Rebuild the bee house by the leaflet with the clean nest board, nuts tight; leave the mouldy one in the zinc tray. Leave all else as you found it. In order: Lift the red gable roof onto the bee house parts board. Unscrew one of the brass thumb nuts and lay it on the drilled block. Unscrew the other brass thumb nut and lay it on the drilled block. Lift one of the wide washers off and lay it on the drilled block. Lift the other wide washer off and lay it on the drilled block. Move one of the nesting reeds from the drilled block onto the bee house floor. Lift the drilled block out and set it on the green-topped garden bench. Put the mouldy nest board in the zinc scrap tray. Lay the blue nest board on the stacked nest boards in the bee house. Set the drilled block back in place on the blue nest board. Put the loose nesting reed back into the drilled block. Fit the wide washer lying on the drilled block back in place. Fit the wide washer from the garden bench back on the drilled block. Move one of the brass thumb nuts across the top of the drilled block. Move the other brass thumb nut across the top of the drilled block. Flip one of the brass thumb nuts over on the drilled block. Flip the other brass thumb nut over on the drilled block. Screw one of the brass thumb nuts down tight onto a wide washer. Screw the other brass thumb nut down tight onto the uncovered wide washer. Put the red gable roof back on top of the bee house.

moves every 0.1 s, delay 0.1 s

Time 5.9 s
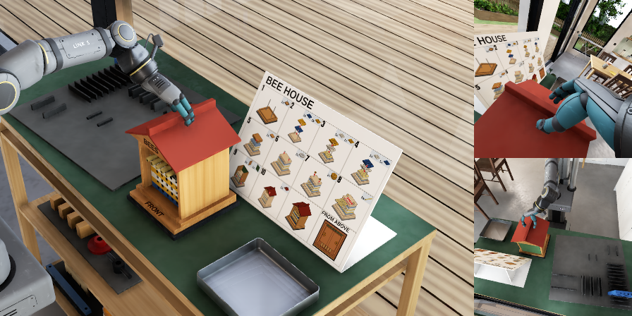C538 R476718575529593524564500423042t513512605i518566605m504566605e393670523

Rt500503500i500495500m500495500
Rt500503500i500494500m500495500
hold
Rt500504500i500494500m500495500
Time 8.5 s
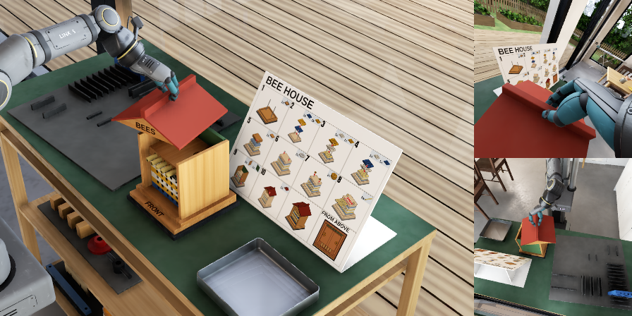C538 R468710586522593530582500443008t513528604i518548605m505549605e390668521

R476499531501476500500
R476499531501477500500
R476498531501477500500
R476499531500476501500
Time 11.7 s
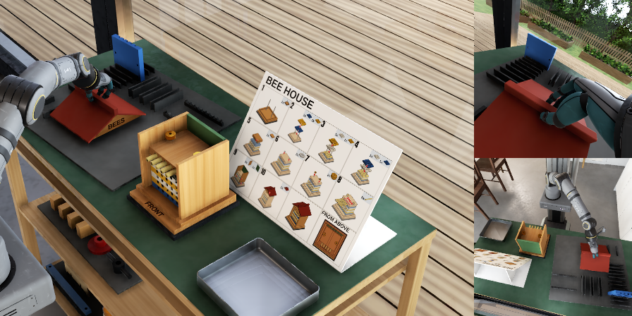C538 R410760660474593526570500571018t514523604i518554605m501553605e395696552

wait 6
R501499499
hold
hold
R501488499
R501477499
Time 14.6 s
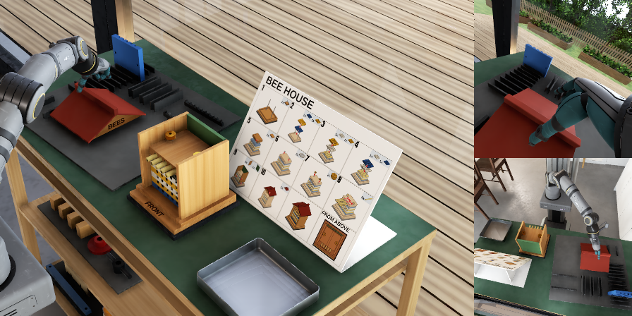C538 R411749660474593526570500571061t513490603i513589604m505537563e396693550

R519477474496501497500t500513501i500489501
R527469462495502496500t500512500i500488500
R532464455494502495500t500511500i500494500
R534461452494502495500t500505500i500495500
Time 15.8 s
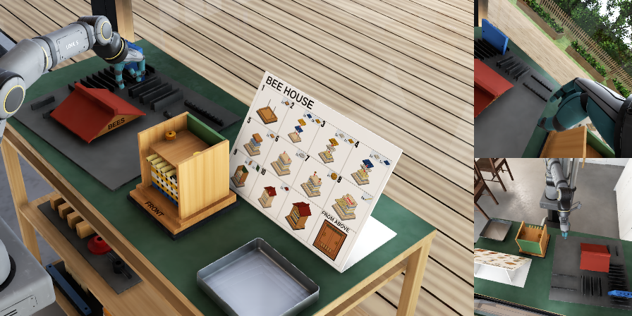C538 R444722614492599509575500567024t513514605i513564605m505537562e396671522

R543513445495501496500t500502500i500499500m500500501
R542515446495501496500t501511498i501490498m500500499
R539514450495501496500t499496501i499506501m500500501
R533512458496502497500
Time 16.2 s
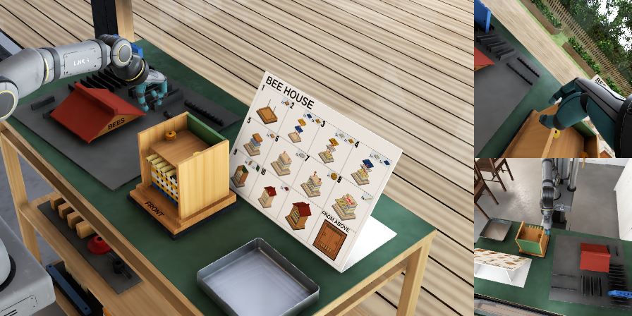C538 R459727595497600503576500565013t513521604i514556604m505537562e395668514

R523508470497501498500
R513504484t500497500
R505501494499500499500
hold
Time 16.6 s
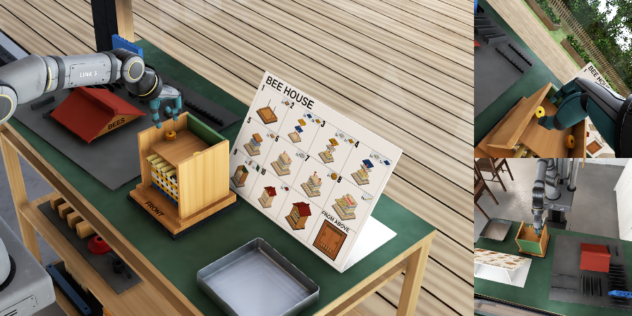C538 R467729585499600500576500565021t512516605i513563606m505537562e395667511

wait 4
R500500500
hold
hold
R501509501t500504499i500496499
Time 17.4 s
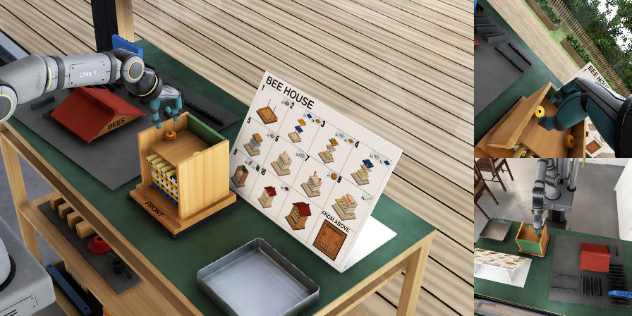C538 R467730585500600500576500564021t513516604i513563606m505537562e395667511

R502518501t501512498i501489498m500500498
R503526501t500505499i500495499m500500499
R504526501500503500500t501512498i501489498m500500498
R502519500499515500500t499495501i499505501m500500501
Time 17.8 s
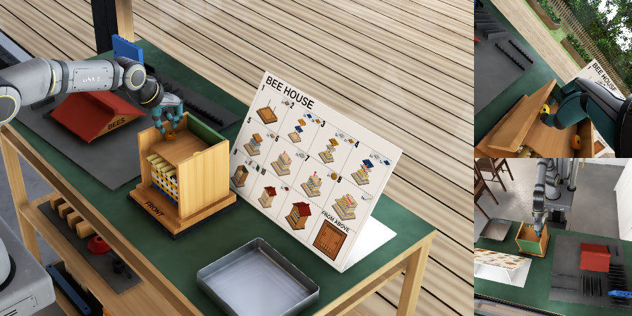C538 R467736586500600500577500564010t513523603i513556604m505537561e397668512

R501509500499531500500
R499508499499547501500t499492502i499509502e495504522
R501508499499557501500t500496501i499509502
R502508498499559500500i499509502
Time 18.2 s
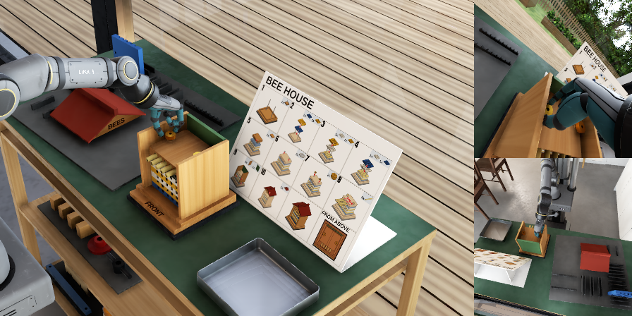C538 R467737586500600501595500531015t512519604i513555604m505537562e395669517

R502508498499554500500t501505500i499504502
R502508498499536500500t501507500i499501502
Rt500506500i499500502
Ri499500501
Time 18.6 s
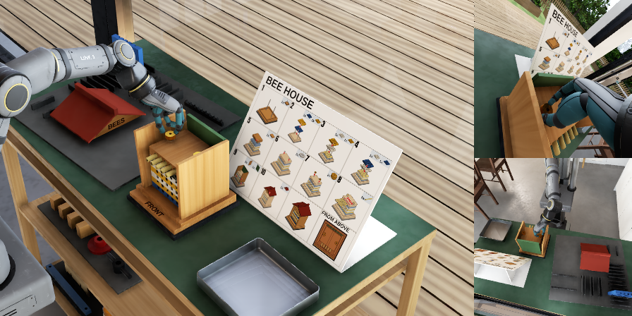C538 R468737587501600501597499476010t513523605i514553604m505537562e397673527

R500508497499498502500t500506499i499499500
R499508497499484502500t501511497i500494498m500500498
R499508497499467502500t501508498i500497500m500500497
R499508498499451502500i500497500
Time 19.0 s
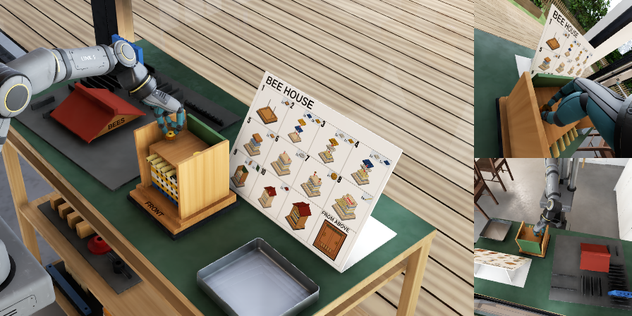C538 R468737586501600501599499484005t513527604i514552604m505537561e397673526

R499509498499441502500t499506498i500495499m500500498
R499509499499438502500t498506498i501494499
R499509499499439501500t498507498i501493498m500500498
R500510499499440501500t499508498i502491498
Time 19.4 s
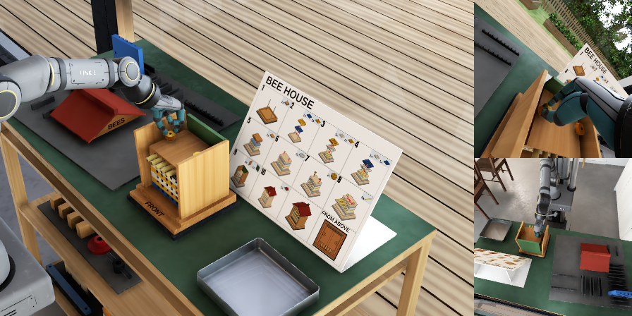C538 R468737586500600500586500550004t515529604i513553604m505537559e396669516

R500509499499438501500t500509497m500500498
R501509499500435502500t500510496i502489497e555527470
R501508499500433502500e561538477
R501508499501443502500i501490497e553540487
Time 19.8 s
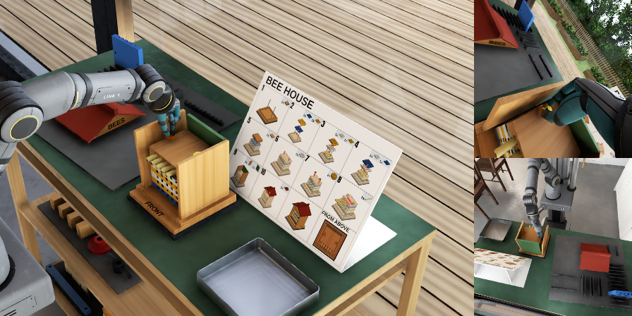C538 R468737586501600499529501596004t513528604i513552604m505537557e407672507

R501508499501465501500t500503499i501497499m500500502
R501508499500490501500t499495501i500505501m500501503
R500508498499511501500t499485501i500514501m500501504
R499507498499524501500t498480501i499518501
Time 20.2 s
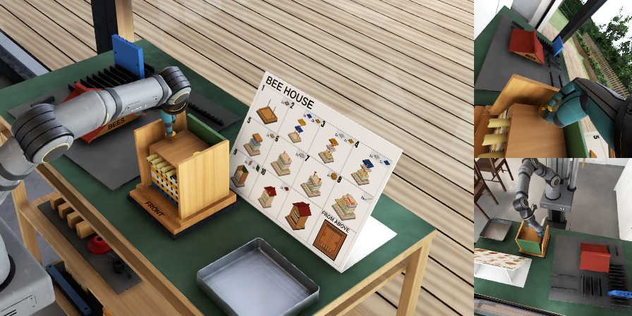C538 R468737586500600500492500600004t514528603i514552604m505537559e420682503

R498506497499531501500t499477501i499521502
R498505498500532500500t500490500i499522502m500500501
R498500499500532500500t501499500i500507500m500499502
R498498498500532500500i500497500
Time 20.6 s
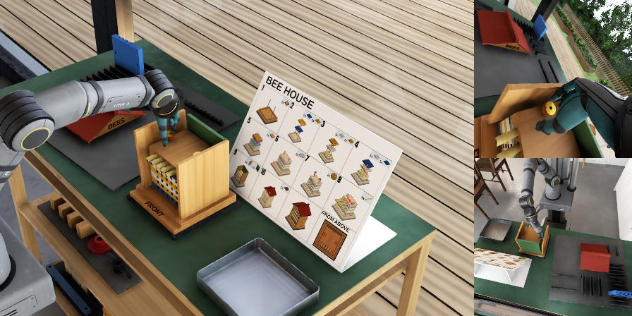C538 R467739585500600500527500596035t512508604i513573605m505538561e412675503

R498499498499533500500i500494500
R498499497499533499500t500501500
R498499498499532499500
R495498499500527499500i500499500
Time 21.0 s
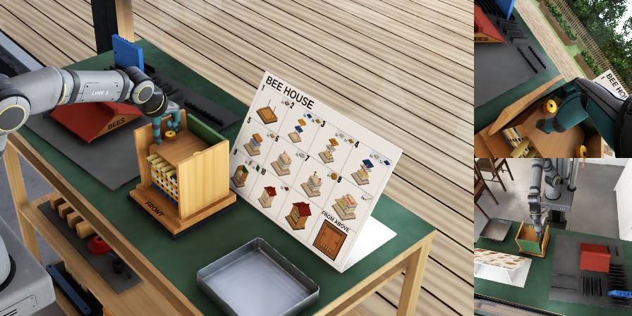C538 R466739584500600499562501578030t513510604i513568605m505537563e402669508

R488498501500517500500
R483499501
R480500497
R483500492500500500500i500496500
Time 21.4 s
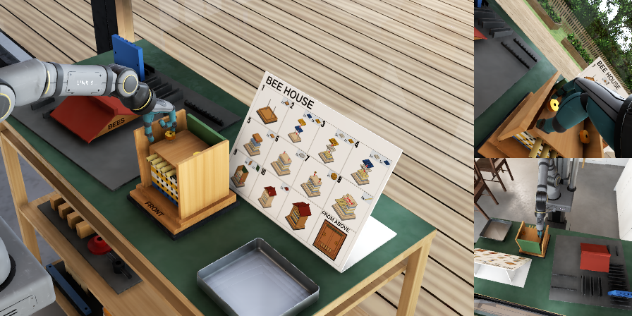C538 R462738585500600500577500564031t513511604i513572605m505537563e394667511

R488500485i500493500
R496500481i500492500
R505500481
R512500485i500499500
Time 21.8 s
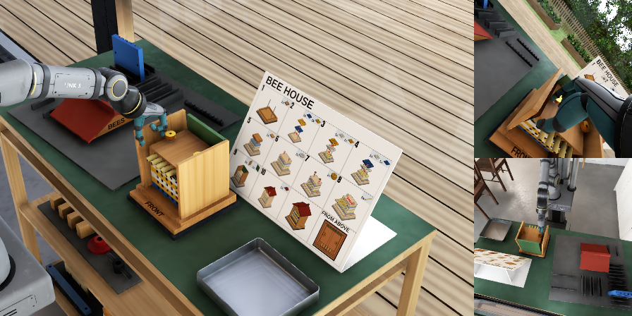C538 R458738580500600500576500564028t513511604i513566605m505537563e389665509

R517500492i500502500
R519500499
R517500507
R512500513
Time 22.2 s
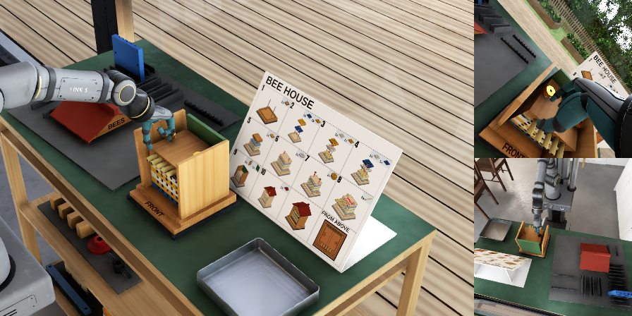C538 R464738577500600500577500564028t513511604i513566605m505537563e391665508

R504500518i500503500
R496500519i500505500
R489500517i501505500
R483500510
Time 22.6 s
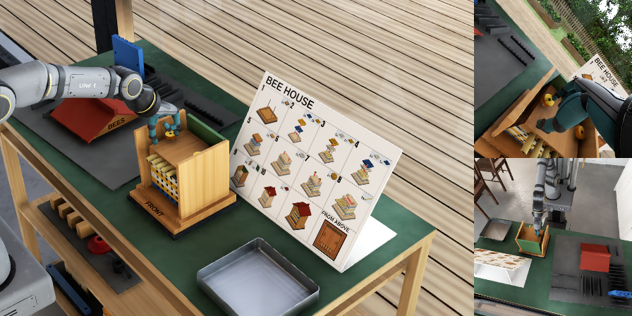C538 R465738583500600500577501564030t513511604i512570605m505537563e395667510

R480500502
R483499493i501496501
R488499486i500494501
R496499482i500494501
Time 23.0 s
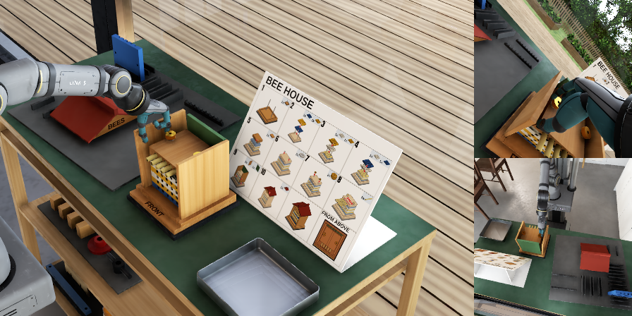C538 R459738583500600500576500565031t513511604i514571605m505537563e391666510

R505500481i499495500
R513500483
R518500490i499499499
R518500499i500501499
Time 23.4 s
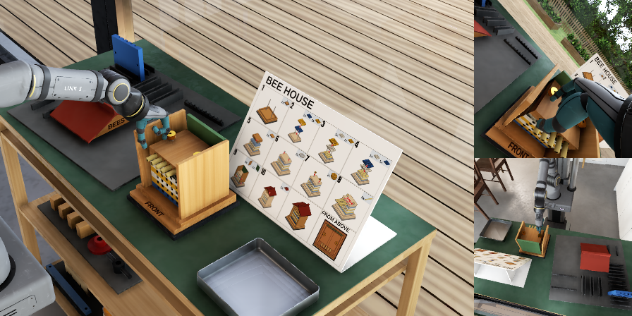C538 R460738577500600500576500565028t513510604i513566606m505537563e389665508

R517500507i500502500
R512500514
R505500518
R496500519i500504500
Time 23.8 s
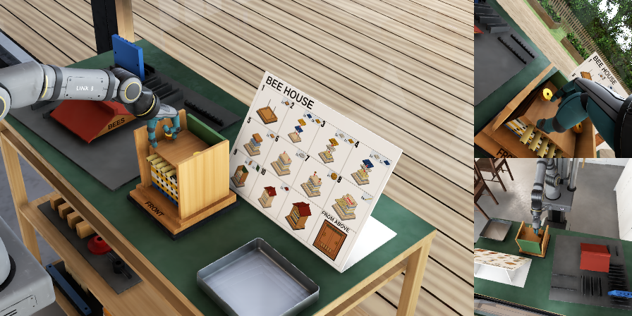C538 R466738579500600500577501564028t513511604i512565605m505537563e393666509

R488500517
R482500511
R480500502
R482500493i502494500
